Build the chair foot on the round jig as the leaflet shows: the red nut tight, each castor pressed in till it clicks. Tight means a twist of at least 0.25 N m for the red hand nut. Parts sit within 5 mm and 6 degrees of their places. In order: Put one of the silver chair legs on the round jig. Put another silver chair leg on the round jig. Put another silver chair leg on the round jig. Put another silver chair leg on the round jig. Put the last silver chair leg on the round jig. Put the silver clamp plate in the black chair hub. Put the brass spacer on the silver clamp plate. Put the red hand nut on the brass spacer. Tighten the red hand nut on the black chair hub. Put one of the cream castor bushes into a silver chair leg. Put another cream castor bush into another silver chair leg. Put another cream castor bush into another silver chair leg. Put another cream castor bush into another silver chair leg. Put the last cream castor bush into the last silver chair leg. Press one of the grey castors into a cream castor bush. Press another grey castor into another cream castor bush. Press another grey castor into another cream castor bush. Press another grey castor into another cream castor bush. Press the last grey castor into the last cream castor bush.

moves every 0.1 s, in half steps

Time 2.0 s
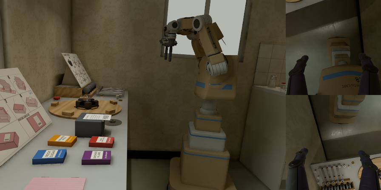C511 R548498666500600500484500401126t500426646i500574647e604443673 L548501600500600500516500599126t500575646i500426647e588441559

R503498499 L503498499
R503494499e498496499 L503494499e502496501
R503482499e502484501 L503482499e509480496
R505464499e503468502 L505464499e513462494
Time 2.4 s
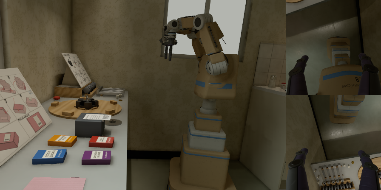C511 R548495666500600500484500401126t500426646i500574647e605441673 L548499600500600500516500599126t500575646i500426647e589440559

R505450499e504458498 L505450499e515452497
R503440499e511450497 L503440499e518448501
R502446501e507452500 L501446498e513452501
R502448501e505452503 L501448498e510452499
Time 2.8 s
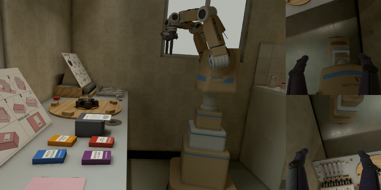C511 R549484666500600500484500401126t500426646i500574647e607431672 L549487600500600500516500599126t500575646i500426647e593429559

R500452500e501456503 L500452500e505454496
R501452498e499456502 L502452501e505454496
R503452499e499456502 L503454499e503454495
R503456499e496458500 L503456499e501452494
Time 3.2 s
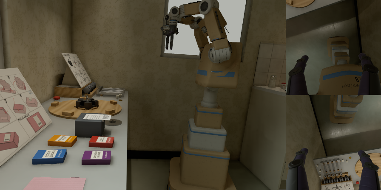C511 R549475666500600500484500401126t500426646i500574647e608421673 L548478600500600500516500599126t500575646i500426647e595418558

R503468499e489464503 L501468498e496458491
R501482498e491480504 L501482498e497476494
Re495496501 Le499494497
L503498499
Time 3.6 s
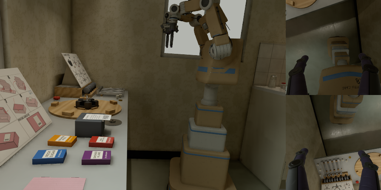C511 R548472666500600500484500401126t500426646i500574647e607415674 L548475600500600500516500599126t500575646i500426647e595412557

hold
hold
hold
B502502501
B505505502
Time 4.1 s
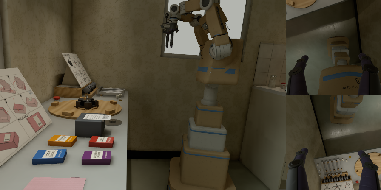C511 R548472666500600500484500401126t500426646i500574647e607416673 L548475600500600500516500599126t500575646i500426647e595412556

B510509503
B515514504
B519518506
B523522507
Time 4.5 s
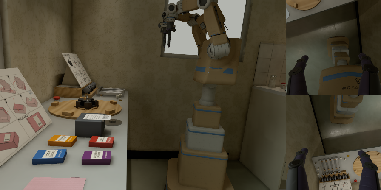C511 R541472661500600500485500401126t500426646i500574647e599416668 L541475595500600500515500599126t500575646i500426647e589412551

B527526508
B532531510
B535534511
B538536512
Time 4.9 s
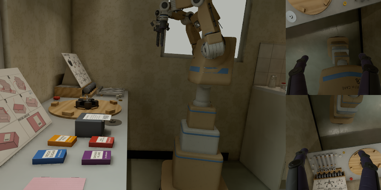C511 R525472648500600500488500401126t500426646i500574647e583416657 L527475582500600500512500599126t500575646i500426647e576412540

R503498499 B541540513
B543542514
B545543514
B547545515
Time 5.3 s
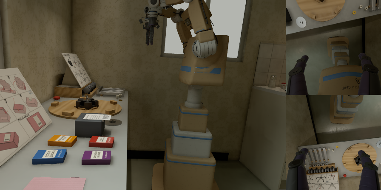C511 R503472629500600500492500400126t500426646i500574647e561416641 L508475563500600500508500600126t500575646i500426647e558412523

B548546515
B548547515
B549548515
B548547515
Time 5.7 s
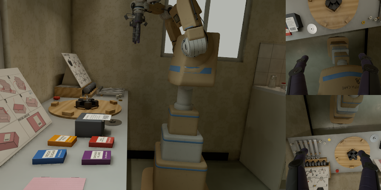C511 R479472607500600500496500400126t500426646i500574647e537416621 L487475541500600500504500600126t500575646i500426647e539412504

B549547515
B546544514
B546544514
B544543514
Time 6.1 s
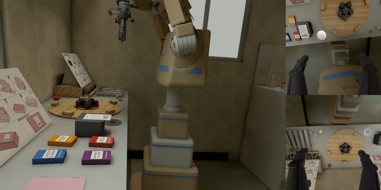C511 R457472584500600500501500400126t500426646i500574647e514415601 L468475519500600500499500600126t500575646i500426647e521412484

B541540513
B538536512
B535533511
B532531510
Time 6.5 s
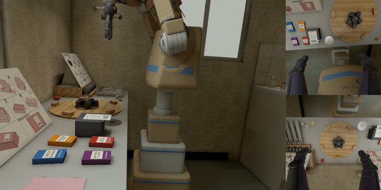C511 R439472564500600500504500400126t500426646i500574647e496415584 L453475500500600500496500600126t500575646i500426647e508412466

B528527509
B524523507
B520519506
B515514505
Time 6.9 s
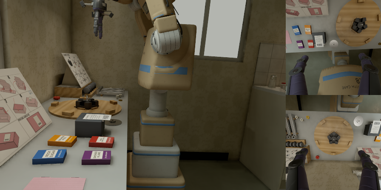C511 R428472551500600500506500400126t500426646i500574647e484415572 L443475487500600500494500600126t500575646i500426647e499412455

B510510504
B506506502
hold
hold
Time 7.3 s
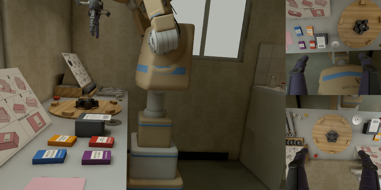C511 R426472548500600500507500400126t500426646i500574647e481415569 L441475484500600500493500600126t500575646i500426647e497412452

hold
hold
hold
hold
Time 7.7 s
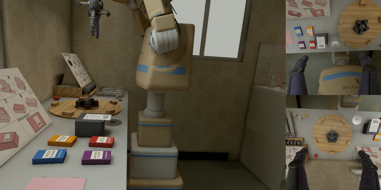C511 R425472548500600500507500400126t500426646i500574647e481416569 L441475484500600500493500600126t500575646i500426647e496412452

hold
R503524523t500504500i500496500 L510514471502486501500
R500552548t500512500i500488500 L516532440506470501500e482502416
R493572572t500512500 L521542411509452501500e466516370
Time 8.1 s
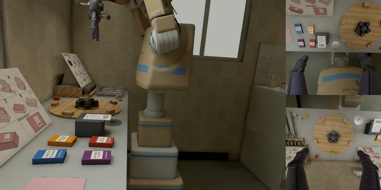C511 R425477553500600500507500400121t500431647i500568647e478416578 L442478478500600502483498598126t500575646i500426647e495412444

R485578586t500510499i500490499 L525544392509438501500e468536348
R482578596t500507500i500489500 L529546381512428500500e488548343
R484572599t500505500i500489500 L531546382513424498500
R485570602t500505500i500488500 L531546382514420496500
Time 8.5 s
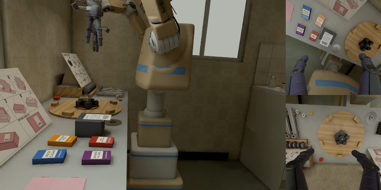C511 R421494573500600500507500400095t500443646i500554647e472421601 L447488455497599511438489578126t500575646i500426647e493422411

R485570607t500506500i500489500 L530550383515420495500
R487568608t500507500i500488500e485546570 L528556387515420490500
R490570610t500508500i500488500e490550570 L527562389516418488500
R495570613t500508500i500488500e493554572 L526570395516420488500
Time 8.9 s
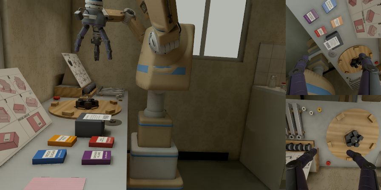C511 R418509595501600499507499400073t500451646i500540647e469431617 L452500431493598520405487529126t500575646i500426647e503438387

R502566612t500508500i500488500e499552566 L525578404517424487500
R509568613t500508500i500495500e507552564 L522590418515430486500
R514568612t500508500i500495500e511558562 L518596437512440486500
R518570609t500512500e515564562 L511586460508456491500
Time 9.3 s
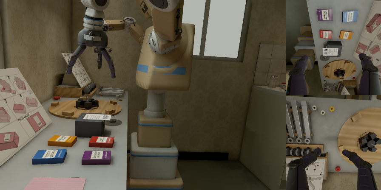C511 R419524618501600499507499400053t500461646i500531647e471442631 L456519414490595528402496479126t500575646i500426647e512460374

R524572606t500503500i500494499e519568559 L506566481504472493500
R531572603t500514497i500478493e525566553 L503536495502486497500
R535574601t500505499i500494499e528566548 L503510499500494500500
R538580594t500516496i500484495e529566542
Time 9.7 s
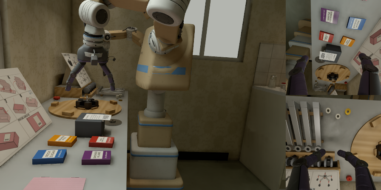C511 R425541640501600499507499400026t500474645i500516643e476457643 L457529411490595530406501465126t500575646i500426647e514467372

R541584586502498501500t500498501i500512503e527570537
R540594576e524574530
R533592563e518572522
R523582541t500497501e507556511
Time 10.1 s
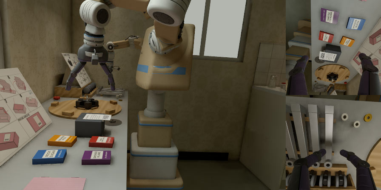C511 R432560656501600499508499400037t500473646i500526646e481472650 L457528411489595529406500465126t500575646i500426647e514467372

R515566522e500538504
R506534506e499520502
R503508499
R501498498 L503498499
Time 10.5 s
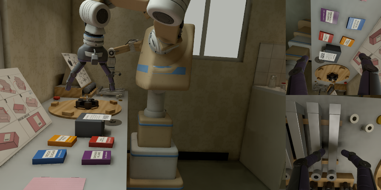C511 R434570659501600500508500400040t500471646i500528646e482477651 L457528411489595529406500465126t500575646i500426647e514467372

hold
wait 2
R501496498
R501494498 L504496498
hold
